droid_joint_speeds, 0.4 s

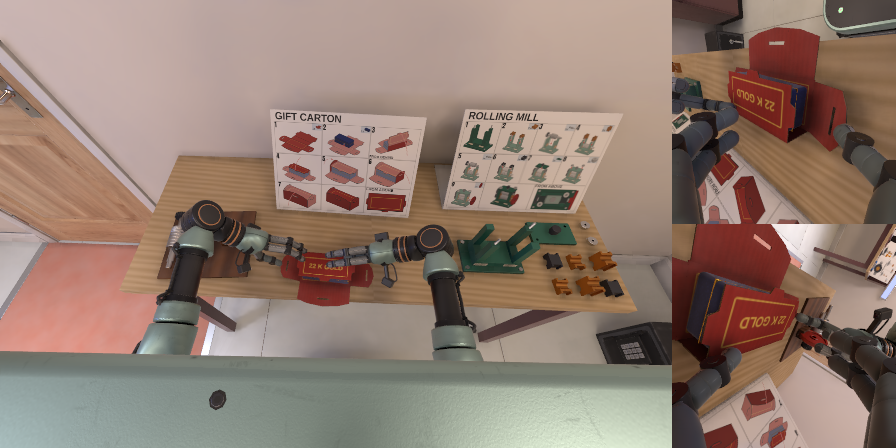R joints -3 -5 91 56 -86 -116, 415 -5 873, 6 87 -49, -41 47 78, 77, tips 0 -47 145, 12 48 147, -12 48 147. L joints 3 9 92 54 -96 -90, 420 131 858, -5 -70 -72, 5 71 -70, 84, tips 0 53 145, 12 -47 146, -12 -48 147. Torso joints 797. Base. Camera 118 3 1543, 51 1 -86, 2 -100 0

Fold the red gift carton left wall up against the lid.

[0.01, 0.00, -0.01, 0.00, 0.00, 0.00, 0.23, 0.000, 0.000, 0.000, 0.000, 0.000, 0.000, 0.000, 0.000, 0.000, -0.01, -0.10, 0.14, 0.01, -0.07, 0.12, 0.39, 0.000, -0.007, 0.002, 0.000, 0.000, 0.000, 0.000, 0.000, 0.000, 0.000, 0.000, 0.000, 0.000]
